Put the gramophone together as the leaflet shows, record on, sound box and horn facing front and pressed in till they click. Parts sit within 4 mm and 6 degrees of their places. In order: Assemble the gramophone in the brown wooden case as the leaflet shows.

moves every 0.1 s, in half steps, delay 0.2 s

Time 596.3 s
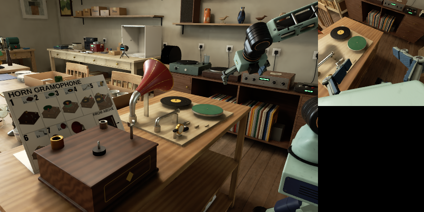C519 R589553487516562576596473502138e659481411

hold
B497502500
B490509500
B480517500
B472524500
B467528500
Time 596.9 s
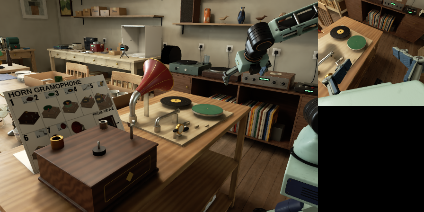C519 R591553482516563576596472502138e660481405

B466530500
B467528500
B472524500
B480517500
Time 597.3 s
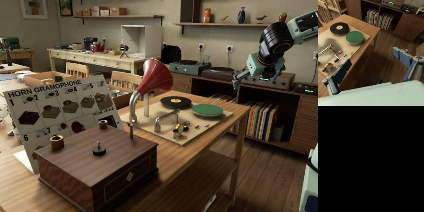C519 R596553462516562576596473502138e665481386

B489509500
hold
hold
hold
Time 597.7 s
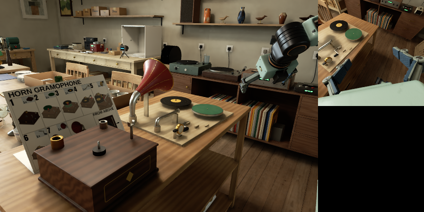C519 R598553455516562577596473502138e667481379

hold
hold
R475522507495500510500
R450546513488502517500
R434564519484502522500
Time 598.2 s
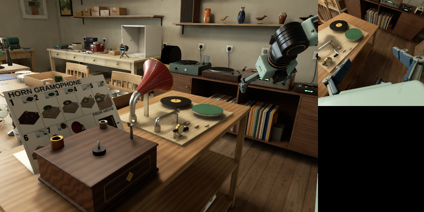C519 R597553456515563576596474502138e665481380

R425572524481502528500
R425572528481502532500
R428572531482504534500e446494531
R436568537482504536500e448496531
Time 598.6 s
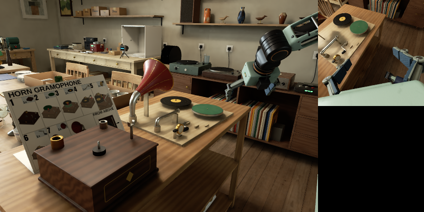C519 R582568460505574567600492502138e651478385

R443564542484504537500e449498523
R459556550486508537500
R470552557488510537500
R483546567490510537500
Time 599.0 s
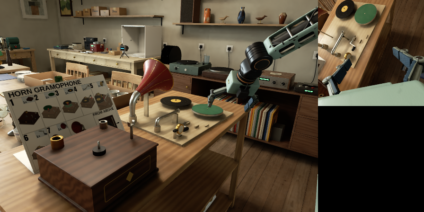C519 R570581467490581558599514498138e641477389

R495540570492510535495
R502528559495508528500
R507516545498506520500
R508510537498504516500
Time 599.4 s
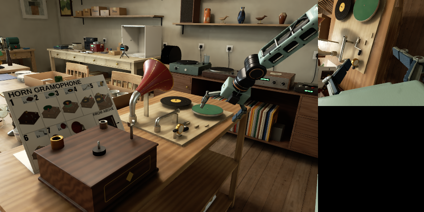C519 R565593483472580552590541486137e628479397

R508510537499504514500
R510510539501506514474
R512512539501506514500
R515514544500506516500e519510548
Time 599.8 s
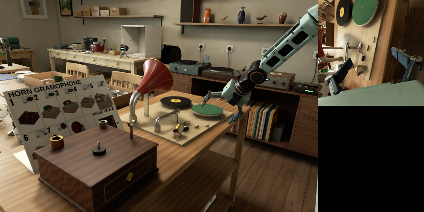C519 R566596491464577552584551482132e628480404

R519512548498506518500e523512553
R521510550500506518460e519512550
R528516561502508522460e520518560
R544520581503512530460e528528577
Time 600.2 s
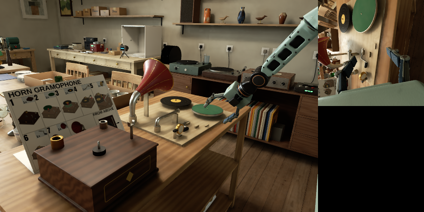C519 R570598501457573553576561478105e631482415

R555520588502510534460e537534584
R559516585506510537460e542540583
R565516571508508537468
R564516557510506535500
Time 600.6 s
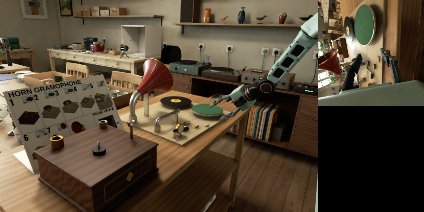C519 R579602519446561558558577474055e639490433

R558518540511502533500
R550520521511498531500
R542516506511496529500
R532514497509496525500
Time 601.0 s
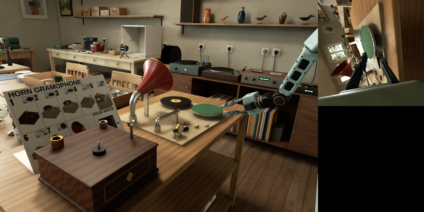C519 R592606530434540563535591478030e651501448

R523510496506496517500
R517508496505498513500
R508504497
R504502498502500502500
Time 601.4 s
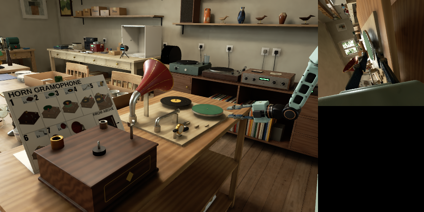C519 R599609530427525563519597484030e659510454

hold
R500502500
hold
hold
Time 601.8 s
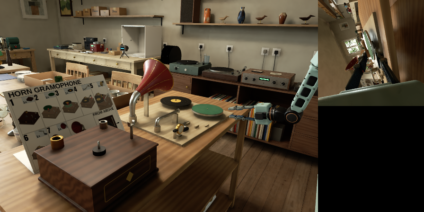C519 R600609530426523564517597485030e659511455

R485508510
R471514523
R465514526498500502500
R469510525
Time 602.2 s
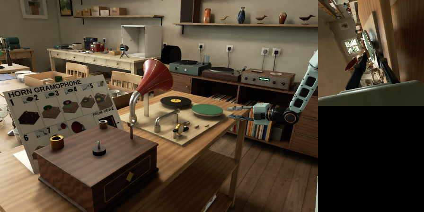C519 R596611532426523563517597485030e658513457

R473508523
R478506520
R480502516
R482500514e498506504
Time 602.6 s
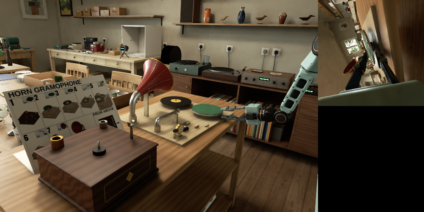C519 R590613537426523563516597485030e655516460

R487500513
R489500511500500500495
R493500507504500502500
R500500502507500507485
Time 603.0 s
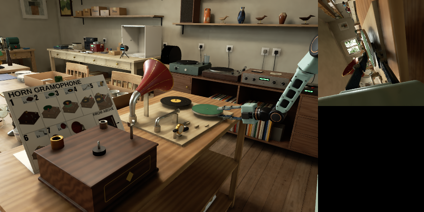C519 R587613540426523563516597485028e654517461

R500500500509500511500
R500498500509500511500
R500498500505500507500
hold
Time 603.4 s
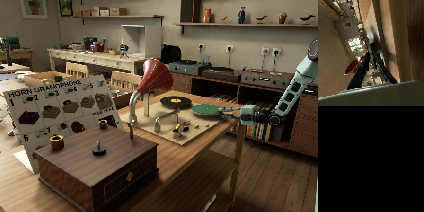C519 R586613540425514564510599490014e655522464

hold
R500500500500500500486
hold
hold
R500502500
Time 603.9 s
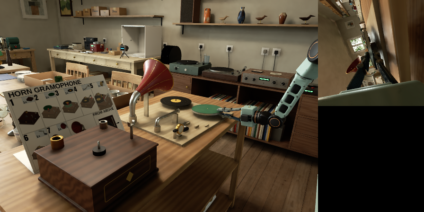C519 R586613540425513564509599491011e656523464

hold
hold
R500500500
R500484500504500502500
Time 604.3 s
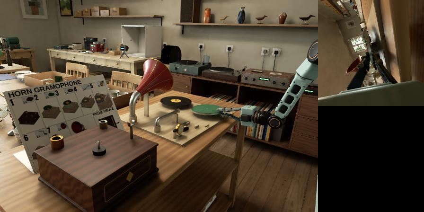C519 R586612540424511565508599492010e656524464

R500464500509500509500
R500448500512500515500
R500446500514500518500
R500458500513500513500
